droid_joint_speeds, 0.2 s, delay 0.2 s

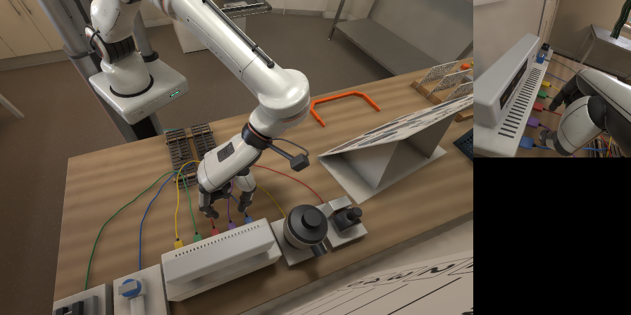R joints -4 43 68 -68 100 111, 732 -115 100, 23 -13 -96, -55 -83 -2, 26, tips 20 33 176, 22 100 178, 9 61 96, -14 59 86, -31 57 78. Torso joints 506. Base. Camera 878 -240 604, -39 41 -82, 72 69 0

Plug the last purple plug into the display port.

[-0.13, -0.44, 0.51, 0.03, 0.02, 0.13, 0.78, 0.000, 0.000, 0.000, 0.000, 0.000, 0.000, 0.000, 0.000, 0.000, 0.000, -0.005, 0.012, 0.003, -0.003, 0.014, 0.000, 0.000, 0.000, 0.00]
